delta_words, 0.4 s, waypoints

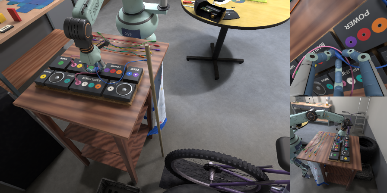R -263 549 638, -4 96 27, 16 28 -95, 21, tips 0 -19 146, 16 9 147, -16 9 147. Base. Camera 1478, -4 77 63, 100 5 0

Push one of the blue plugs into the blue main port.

R left 1 down 3 away 6 tipaway 0 close 21t500501500i493496499m508495499 B500500500
